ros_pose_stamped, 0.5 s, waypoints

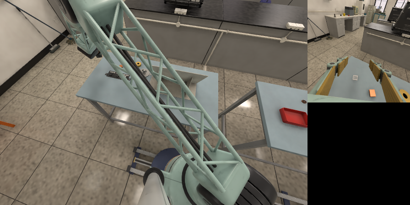R 776 882 1008, 77 32 -56, 38 -92 0, 90. Base. Camera 42 227 1629, 46 13 -88, 27 -96 0
pose: {position: {x: 0.7759, y: 0.8823, z: 1.0077}, orientation: {x: -0.865, y: -0.173, z: -0.462, w: 0.092}}
gripper: {position: 0.0904}
base: {forward: 0.0000, left: 0.0000, turn_left: 0.000}

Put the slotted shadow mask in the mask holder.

pose: {position: {x: 0.7809, y: 0.8862, z: 0.9511}, orientation: {x: -0.866, y: -0.174, z: -0.460, w: 0.092}}
gripper: {position: 0.0515}
